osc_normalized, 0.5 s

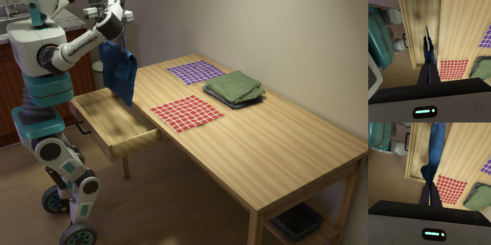R 378 -183 1142, 1 -7 -100, 99 15 0, 4. L 353 -17 1142, 3 -21 -98, 99 15 0, 4. Base. Camera -255 -1770 1771, 44 73 -53, 85 -53 -2

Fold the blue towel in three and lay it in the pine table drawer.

[-0.112, -0.058, -0.007, 0.005, 0.004, -0.197, 0.96, 0.016, -0.018, -0.010, 0.014, -0.002, -0.204, 0.97, 0.000, 0.000, 0.000]
